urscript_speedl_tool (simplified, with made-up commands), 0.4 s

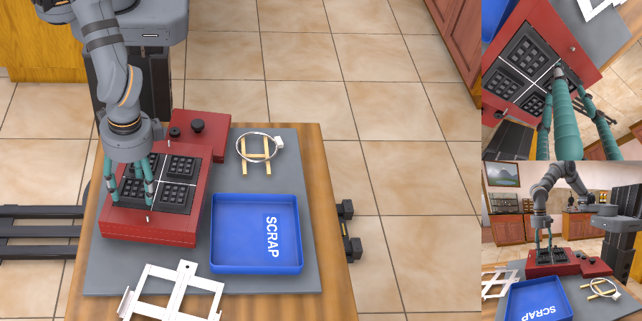R -188 944 786, 0 100 0, -11 0 -99, 69. Base. Camera 1895, 3 73 68, 100 -5 0

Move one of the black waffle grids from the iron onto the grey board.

speedl(in_tool([-0.010, 0.068, -0.129, 0.00, 0.00, 0.00]), a=5)
rq_move(137)
set_base([0.000, 0.000, 0.000])
